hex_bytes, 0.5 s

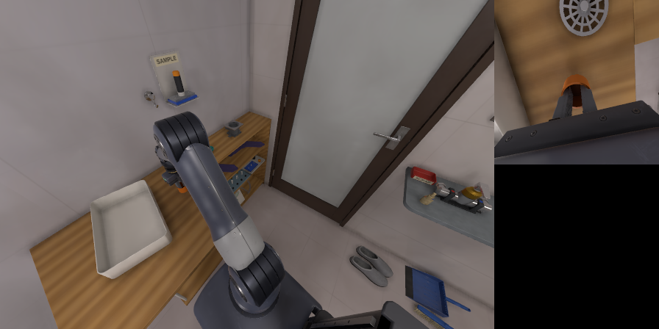R -318 645 507, 0 100 0, 60 0 80, 18. Base. Camera 700, 0 70 72, 100 0 0

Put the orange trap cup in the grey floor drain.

7306CF591800800800CAA800800800
